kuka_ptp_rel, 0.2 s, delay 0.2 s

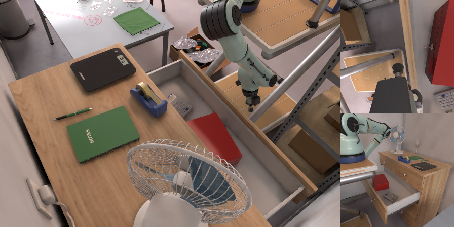R joints -31 88 36 120 25 -38 -84, 381 279 160, -7 36 -93, 100 6 -5, 40. Camera 1137 644 1127, -36 -46 -81, -83 56 6

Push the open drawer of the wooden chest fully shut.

PTP_REL {A1 0.04, A2 2.23, A3 -0.55, A4 -2.05, A5 -1.90, A6 0.09, A7 0.20}
